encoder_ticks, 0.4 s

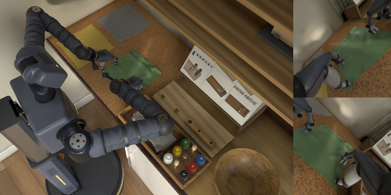R joints 90 20 -105 122 -141 77 -85, 453 27 23, 8 3 -100, 95 29 8, 50, tips 15 11 125, 24 76 125, 6 77 126, -10 40 66, -21 39 60. L joints 89 71 -109 143 31 -69 84, 419 226 23, 9 0 -100, -100 5 -9, 51, tips 15 -10 125, 24 -76 125, 6 -76 126, -10 -40 66, -21 -39 60. Torso joints 695. Base. Camera 67 -691 1332, 27 42 -87, 84 -55 0
3071,2279,853,3431,443,2928,1083,50,15,11,125,24,76,125,6,77,126,-10,40,66,-21,39,60,3064,2856,803,3673,2399,1269,2999,51,15,-10,125,24,-76,125,6,-76,126,-10,-40,66,-21,-39,60,695,0,0,2048

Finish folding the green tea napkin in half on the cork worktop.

3097,2275,879,3388,501,2907,1037,44,15,17,125,24,75,125,6,77,125,-10,40,66,-21,39,60,3103,2850,836,3635,2490,1281,2945,44,15,-18,124,24,-75,125,6,-76,126,-10,-40,66,-21,-39,59,696,0,0,2048
